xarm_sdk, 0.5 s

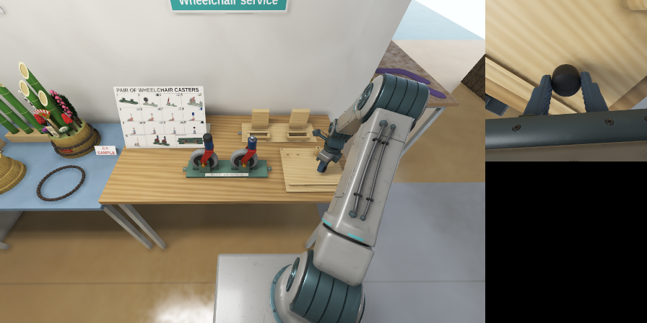R 571 -208 56, 1 0 -100, 68 -73 0, 36. Base. Head 0 51. Camera 0 149 799, 63 0 -78, 0 -100 0
arm.set_servo_cartesian([571.1, -208.3, 55.9, 179.8, -0.2, 43.2])
arm.set_gripper_position(275)
base.move(0.0, 0.0, 0.0)
head.move(0.0, 51.0)

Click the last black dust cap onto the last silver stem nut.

arm.set_servo_cartesian([584.3, -84.9, 149.1, 180.1, 0.2, 44.1])
arm.set_gripper_position(0)
